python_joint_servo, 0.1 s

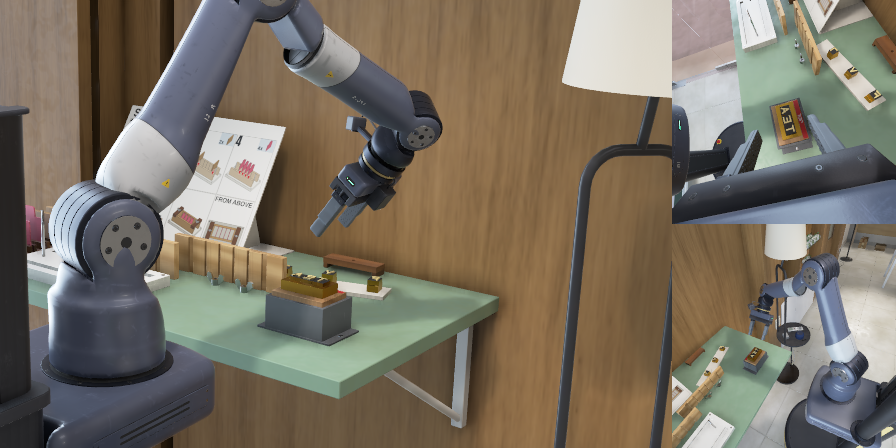R joints 24 38 81 36 78 -124, 508 -61 187, 4 61 -79, 100 -5 1, 68. Torso joints 547. Base. Camera -878 -872 580, 84 49 -24, 51 -86 4
arm.servo_j([0.420, 0.672, 1.413, 0.623, 1.366, -2.167])
arm.gripper.move(0.068)
torso.move(0.547)
base.move(0.000, 0.000, 0.000)

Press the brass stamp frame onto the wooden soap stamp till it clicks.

arm.servo_j([0.428, 0.668, 1.398, 0.618, 1.388, -2.162])
